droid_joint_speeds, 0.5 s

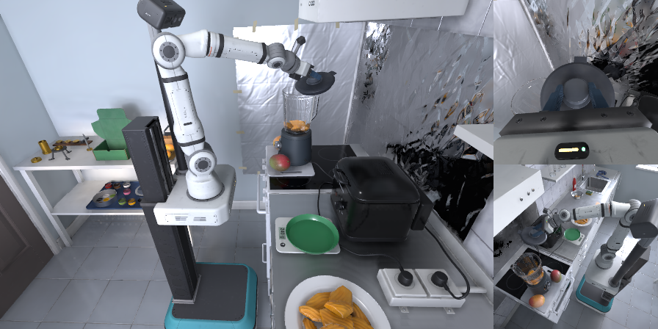R joints -23 -12 115 -135 -18 -47, 518 248 489, 71 54 -44, 59 -81 -5, 49. Torso joints 590. Base. Camera 331 -857 736, -9 85 -52, 100 7 -5

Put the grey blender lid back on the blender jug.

[-0.27, -0.20, -0.24, -0.27, -0.38, 0.09, 0.65, 0.000, 0.000, 0.000, 0.000]
